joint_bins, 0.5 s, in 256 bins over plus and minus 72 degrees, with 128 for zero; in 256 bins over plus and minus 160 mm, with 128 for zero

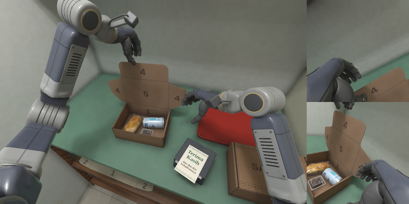R joints 14 53 -35 86 57 -79 6, 554 19 1008, -8 41 -91, 78 59 20, 65, tips 15 7 125, 22 87 126, 4 87 126, -13 87 121, -27 89 109. L joints 36 81 -37 86 45 -96 31, 607 247 1168, 23 -11 -97, -97 -11 -21, 36, tips 15 -21 124, 21 -72 126, 4 -72 126, -13 -73 121, -27 -75 109. Torso joints 547. Base. Camera 180 -17 1411, 65 31 -69, 38 -92 -6

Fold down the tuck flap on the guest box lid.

124 124 138 121 111 150 171 173 128 128 128 128 128 128 128 128 128 128 128 128 128 128 128 122 131 127 120 125 130 130 96 128 128 128 128 128 128 128 128 128 128 128 128 128 128 128 128 128 128 128
